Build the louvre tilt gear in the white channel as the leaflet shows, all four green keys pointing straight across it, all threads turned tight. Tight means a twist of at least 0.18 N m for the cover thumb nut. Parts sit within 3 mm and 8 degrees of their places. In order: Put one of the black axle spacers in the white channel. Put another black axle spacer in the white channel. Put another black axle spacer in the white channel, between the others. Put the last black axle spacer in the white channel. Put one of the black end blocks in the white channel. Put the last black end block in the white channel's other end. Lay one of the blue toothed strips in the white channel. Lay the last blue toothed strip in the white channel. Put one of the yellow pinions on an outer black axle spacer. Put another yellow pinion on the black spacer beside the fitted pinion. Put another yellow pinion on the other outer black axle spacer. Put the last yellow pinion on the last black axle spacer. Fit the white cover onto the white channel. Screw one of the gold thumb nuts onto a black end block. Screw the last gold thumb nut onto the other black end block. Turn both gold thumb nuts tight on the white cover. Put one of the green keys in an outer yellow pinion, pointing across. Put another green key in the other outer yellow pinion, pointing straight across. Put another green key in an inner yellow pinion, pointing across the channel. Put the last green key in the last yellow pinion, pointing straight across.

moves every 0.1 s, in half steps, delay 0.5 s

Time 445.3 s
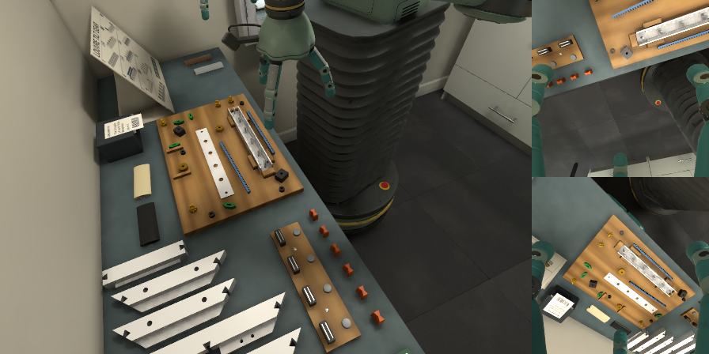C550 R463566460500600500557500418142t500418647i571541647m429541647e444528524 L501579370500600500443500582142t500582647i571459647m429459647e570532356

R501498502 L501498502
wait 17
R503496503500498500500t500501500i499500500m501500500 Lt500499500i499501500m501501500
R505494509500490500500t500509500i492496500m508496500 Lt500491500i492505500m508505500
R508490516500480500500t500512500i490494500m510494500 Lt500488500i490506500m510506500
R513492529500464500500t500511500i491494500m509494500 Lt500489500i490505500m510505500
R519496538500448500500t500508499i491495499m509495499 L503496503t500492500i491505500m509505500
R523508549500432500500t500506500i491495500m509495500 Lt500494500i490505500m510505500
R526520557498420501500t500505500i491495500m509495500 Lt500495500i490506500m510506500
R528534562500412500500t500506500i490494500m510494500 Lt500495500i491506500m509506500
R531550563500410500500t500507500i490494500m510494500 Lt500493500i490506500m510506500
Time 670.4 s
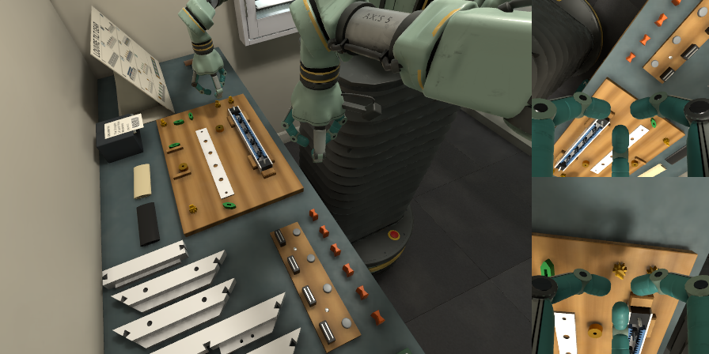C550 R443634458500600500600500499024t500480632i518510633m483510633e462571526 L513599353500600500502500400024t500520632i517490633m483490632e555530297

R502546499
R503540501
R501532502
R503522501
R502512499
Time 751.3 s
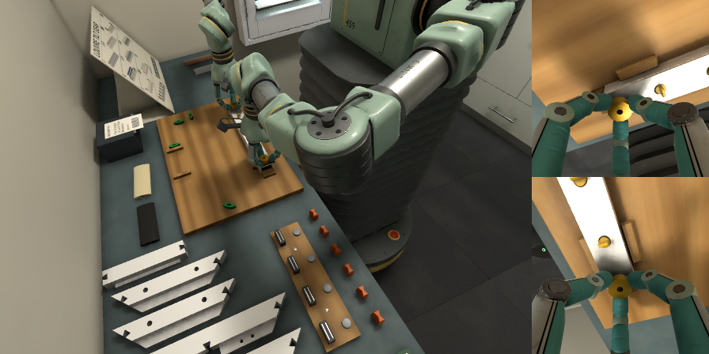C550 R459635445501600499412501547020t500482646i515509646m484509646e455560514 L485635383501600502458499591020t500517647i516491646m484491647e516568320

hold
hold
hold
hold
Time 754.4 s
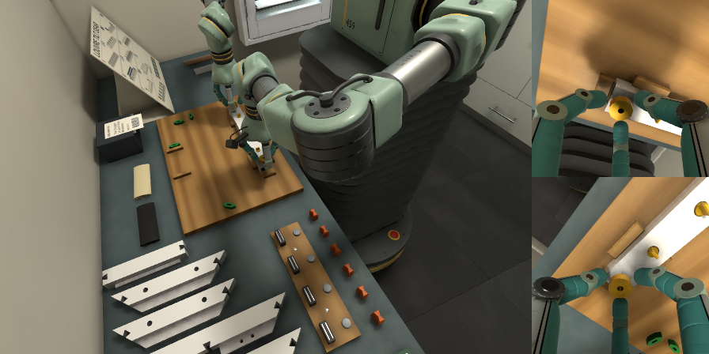C550 R459635445501600500420501441033t500475647i522513647m479512646e455565514 L485635383499600502403499525035t500525647i522488647m478488647e515560320

R504498499502352499500 L502496499500352500500
R502498499500352500500 L503498501500352500500
R502498499500354500500 L502498499500352500500
R503498501500354500500 L502498499500352500500
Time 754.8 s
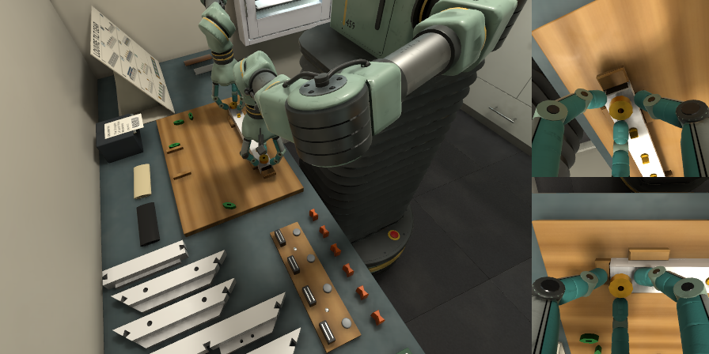C550 R459635445500600501497501400033t500475647i522513647m479512646e456568514 L485635383498600501421498439035t500525647i522488647m478488647e514555322

R502496499501354502500 L502496499500352500500
R503496501501352502500 L502496499501352502500
R502496499501352502500e509530501 L502498499501352502500
R502498499500352500500 L502498499501352502500
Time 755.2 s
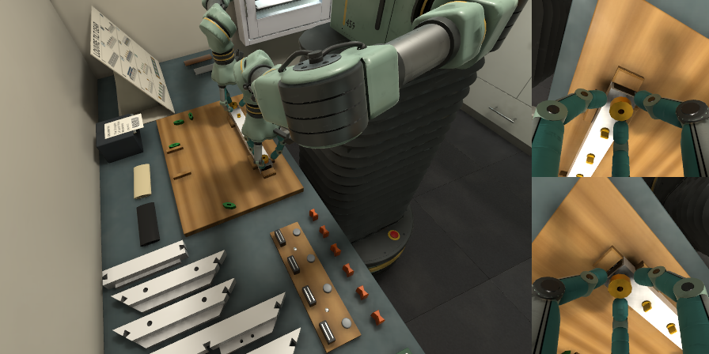C550 R459635445500600501563501422033t500475647i522513647m479512646e457572514 L485635383498600499479498402035t500525647i522488647m478488647e512549324

R504498499500352500500 L502498499500352500500e494478513
R504498499500354500500 L504498499502352499500
R504498499500354500500 L504498499502352499500
R502496499500362500500 L504496499500352500500
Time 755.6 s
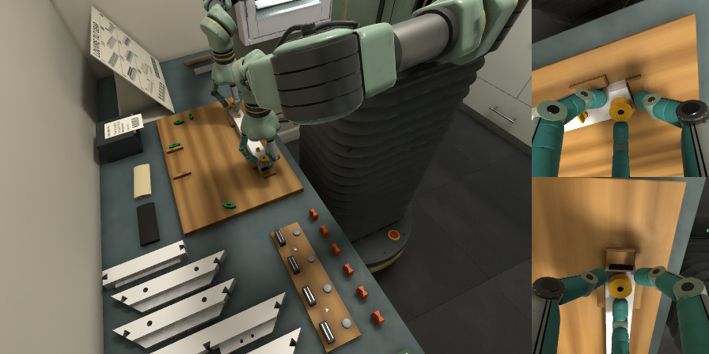C550 R459635445499600500600501491033t500475647i522513647m479512646e458575515 L485635383499600498557498418035t500525647i522488647m478488647e510543327

R502496499500380500500 L502496499500352500500
R503498501500410500500 L502496499500362500500
R503498501500446500500 L502498499500380500500
L502498499500410500500
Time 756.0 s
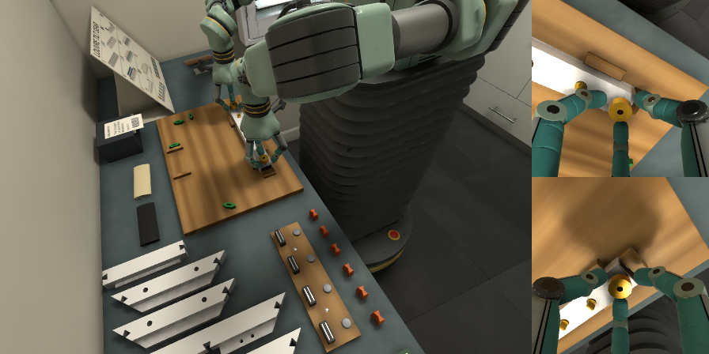C550 R459635445499600499568501573033t500475647i522513647m479512646e459580516 L485635383501600498600499494035t500525647i522488647m478488647e509539330

L502498499500446500500
hold
hold
hold
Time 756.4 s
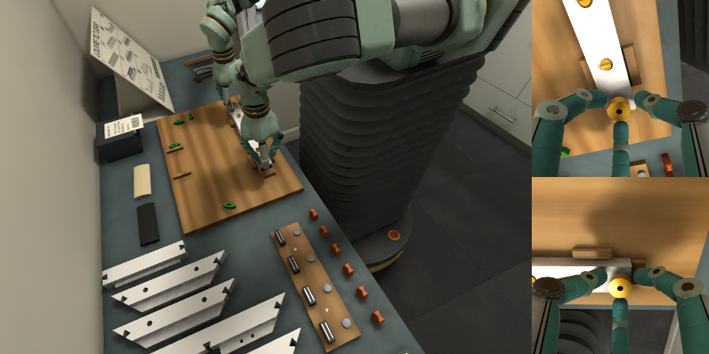C550 R459635445500600499512501599033t500475647i522513647m479512646e460582516 L485635383502600499579499561035t500525647i522488647m478488647e508534333

L504498499
hold
hold
hold
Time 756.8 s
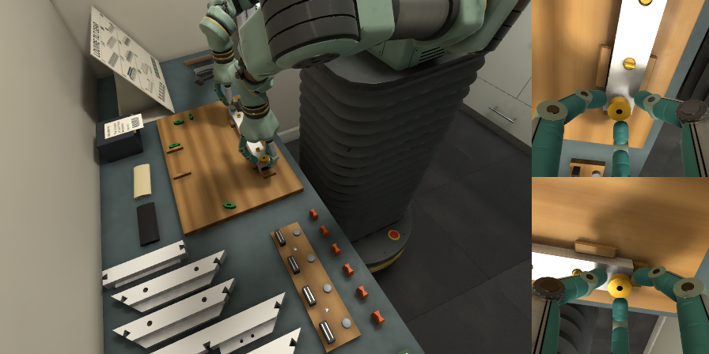C550 R459635445500600499495501600033t500475647i522513647m479512646e461583516 L485635383502600500542499591035t500525647i522488647m478488647e508531335

L504500499
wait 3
Rt500504500i496497500m503498500 Lt500495500i495502500m505502500
Rt500505500i495497500m504498500 Lt500494500i495503500m506503500
Rt500505500 Lt500494500i495503500
Rt500505500i495497500m504498500 Lt500494499i495503499m506503499
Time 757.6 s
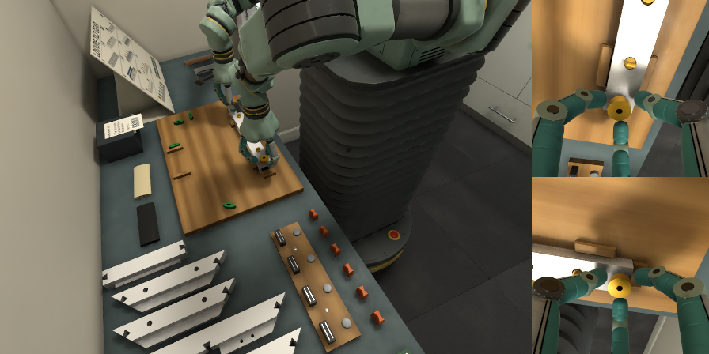C550 R459635445500600499496501600033t500475647i522513647m479512646e461583516 L485635383502600500541499591035t500525647i522488647m478488647e508531335

Rt500501500i495497500m504498500 Lt500494499i499501499m506503499
Ri499499499m504498500 Lt500499499
Rt500503499i497498498m502499499 Lt500496499i494503498m504502498
Rt500507497i493496496m505497497 Lt500493497i489506496m508505496
Rt500510496i489493494m508495495
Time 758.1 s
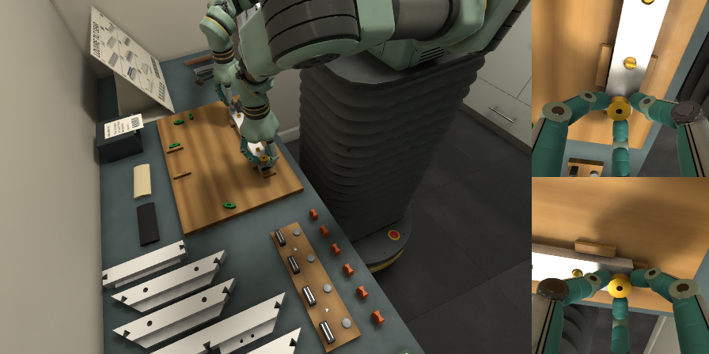C550 R459635445500600499496501600025t500480647i518510647m482510646e461583516 L485635383502600500541499591025t500520647i518490647m483490647e508531335

Rt500508497i491495496m507496497 Lm508504496
R504496499501504502500 L504496499501504502500i491505496
R504496499501526502500 L504496499501526502500
R504496499500556500500i492494496e497498497 L502496499500556500500
R502496499500590500500 L502498499500592500500
R502496499500618500500 L503498501500618500500
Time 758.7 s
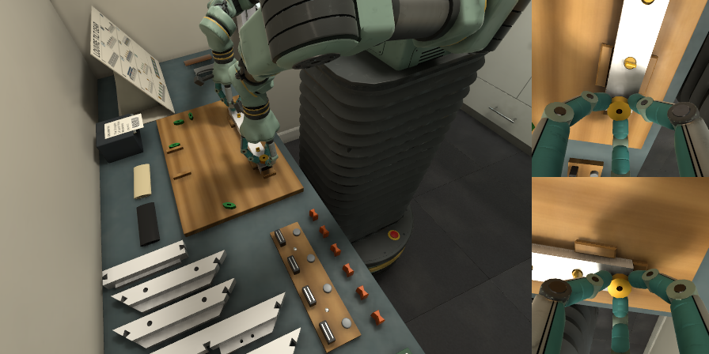C550 R459635445500600499496501600021t500481647i516509646m485509646e461583516 L485635383502600500541499591020t500518647i517491647m485492647e508531335

R502496499500634500500i491495496m505494496 L503498501500634500500
R502496499500644500500 L504498500500642500500i492507496
R502496499500646500500 L503498501500646500500
R502496499501646502500 L504498500500648500500t500493497i492508495m511503495
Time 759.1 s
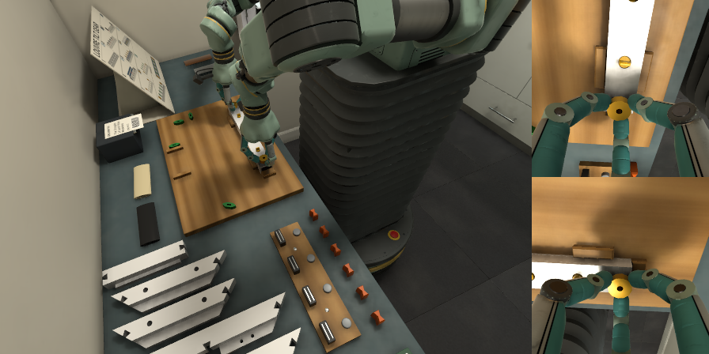C550 R459635445500600499507501600021t500482647i516509647m485510646e460582516 L485635383502600500551499586020t500518647i516490647m485492647e508532334

R502496499501646502500e492484490 L502496499500648500500m511502495
R502496499500648500500 L504496500500648500500i492509495m512503495
R502496499500648500500 L504498500500648500500t500492496i491509494m513503494
R502496499500648500500 L504498500500648500500i491508495m511503495
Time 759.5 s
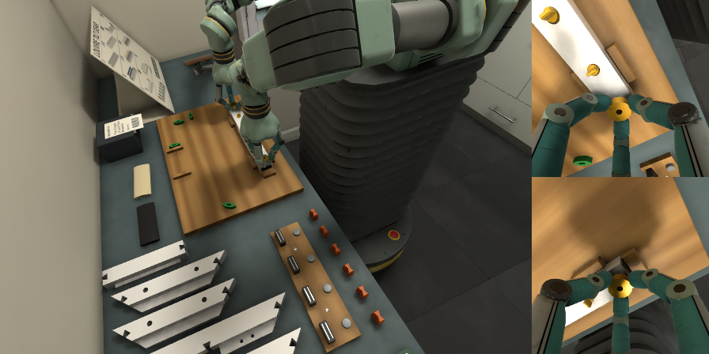C550 R459635445499600499575501566021t500482647i516509647m485509646e459579516 L485635383502600499597499525020t500517647i516489647m484493647e509536331

R502496499500646500500i491495496m507494497 L504498500500646500500i490509494m512504494
R502496499500646500500t500508497i490494495m508493496 L504498500500646500500m513504494
R502498499500648500500t500508496i489493494m509492495 L504498500500646500500e514542475
R503498501500648500500t500509496i488492494m510492495 L504498500500648500500
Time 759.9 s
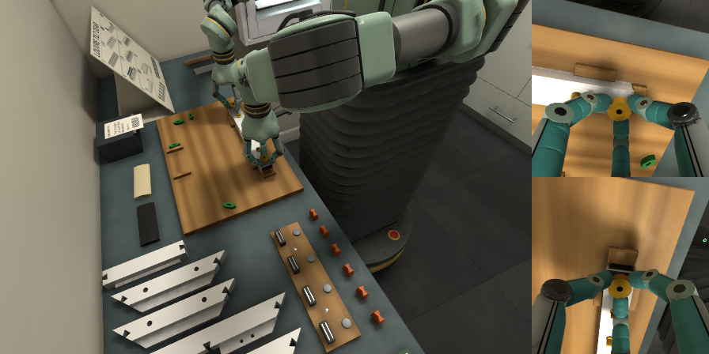C550 R459635445499600501600501492021t500482647i516509647m484509646e458576515 L485635383500600498585499447020t500517647i516490647m485492647e510541329

R503498501501648502500 L504498499500648500500m513503494
R503496501500646500500 L504496499500648500500
R503496501500646500500 L506498498500648500500
R503496501500646500500 L506498498500648500500
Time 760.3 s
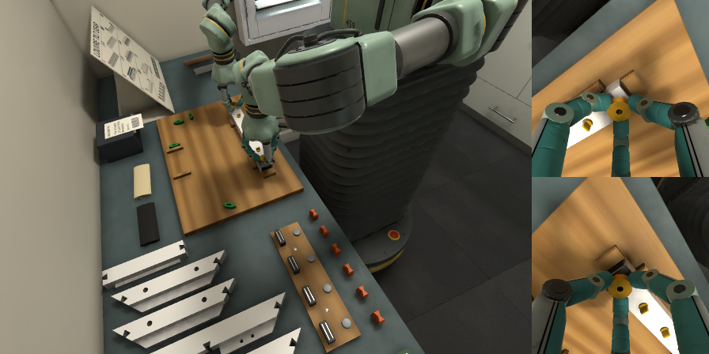C550 R459635445500600501564501423020t500482647i516510647m485509646e457572514 L485635383499600498521499402020t500517646i516490647m485492647e511546326

R503498501500648500500e499488496 L506498498500648500500
R502498499500648500500 L503498497500646500500
R503498501500648500500 L503498497500646500500
R503498501500648500500 L503498497498646501500
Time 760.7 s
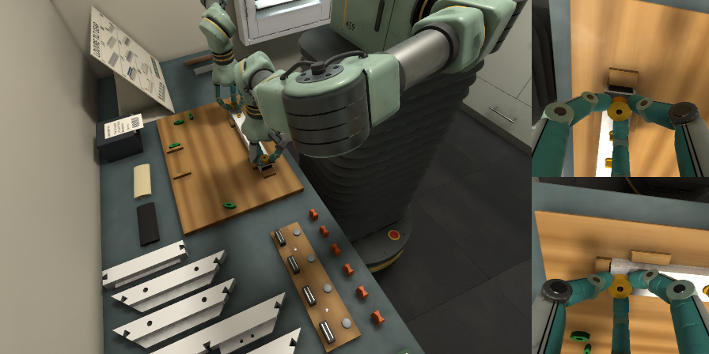C550 R459635445500600501498501400020t500482646i516509647m485510646e456568514 L485635383498600500452499412020t500517646i516490647m485492647e513553323

R503496501500646500500i487494494m507491495 L504496499500648500500
R503496501500644500500 L504496499500648500500
R503496501500628500500 L503496497500648500500
R503496501500608500500 L503498497501644502500
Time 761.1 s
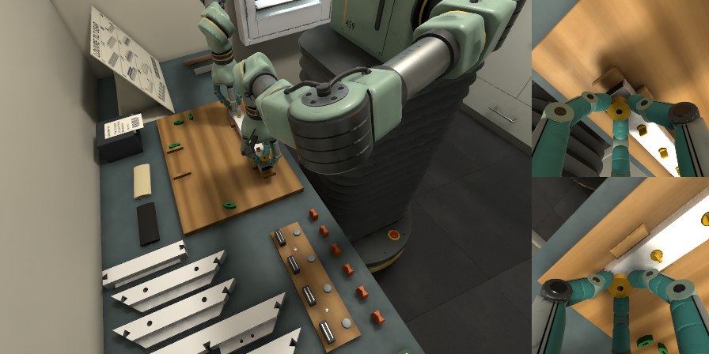C550 R459635445501600500420501440020t500482647i516509647m486510646e455565514 L485635383499600502401499483020t500517646i516491647m485492647e515558321

R503496501500572500500 L504498499501630502500e508540499
L502498499500608500500
L502496499500572500500t500492497i491508495m510502496
Lt500494497i492506496m508501496
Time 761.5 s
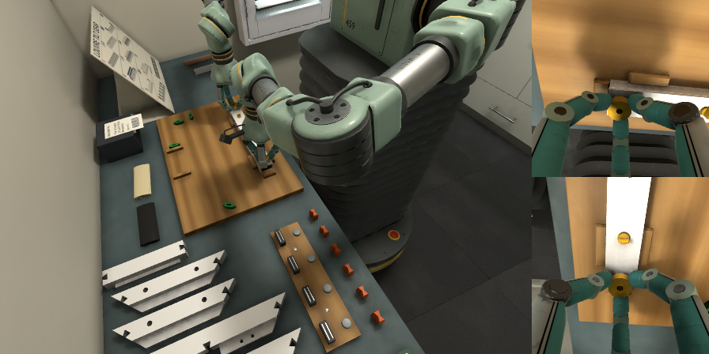C550 R459635445501600499401501515020t500482647i516509647m485509646e455562514 L485635383500600502420499560020t500518646i517491647m485492646e515563320

hold
Rt500508496i490494495m506493496
Rt500509496i489493494m508493495 Lm509501497
Rt500508496i490494495m506493496
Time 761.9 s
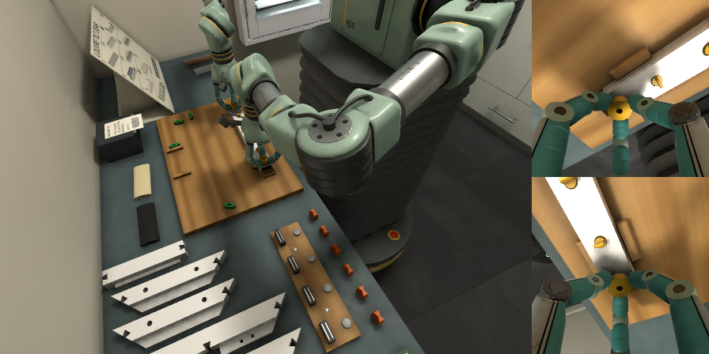C550 R459635445501600499414501551020t500482647i515509647m485509646e455560514 L485636383501600502476499597020t500518646i517491647m486492646e517568320

Rt500507497i492495496m505494497
hold
Rt500508497i491494496m506494497
Rt500507497i492495496m505495497 L502494499
Rt500508496i490494495m506494496
Rt500509496m507493495
Rt500510496i488493494m508492495
